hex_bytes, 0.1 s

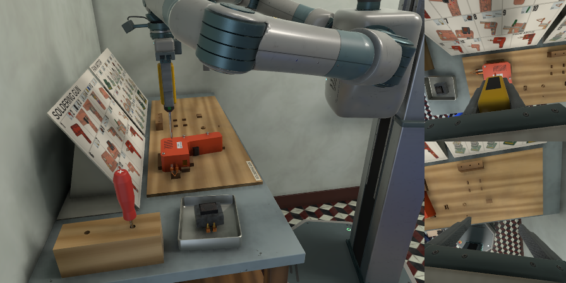R -21 255 1260, 0 100 0, 13 0 99, 128. L -130 266 845, 0 100 0, -18 0 98, 42. Base. Camera 475, -1 43 90, 100 3 0

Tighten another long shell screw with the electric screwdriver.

80180980280080080000078D8B882680280380DC01800800800
